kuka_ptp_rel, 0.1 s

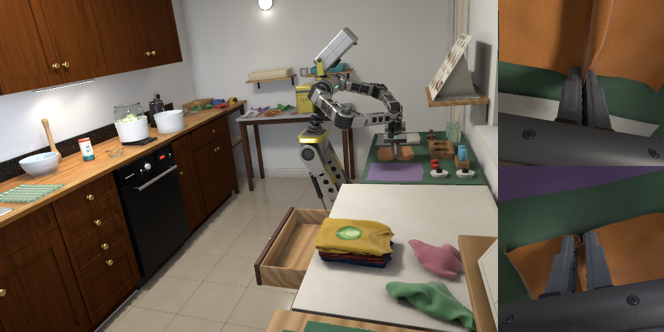R joints 58 50 -72 95 69 -83 130, 451 -258 829, 0 0 -100, -100 -4 0, 10. L joints 73 7 -94 77 74 -80 -15, 440 -27 829, 2 0 -100, -100 -4 -2, 2. Torso joints 427. Base. Camera 567 -2294 1501, -41 86 -31, 91 39 -14

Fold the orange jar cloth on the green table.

R: PTP_REL {A1 0.35, A2 0.06, A3 0.25, A4 0.18, A5 0.28, A6 -0.55, A7 0.01}
R: GRIP(5.1)
L: PTP_REL {A1 0.34, A2 0.04, A3 0.30, A4 0.16, A5 0.26, A6 -0.42, A7 -0.02}
L: GRIP(0.0)
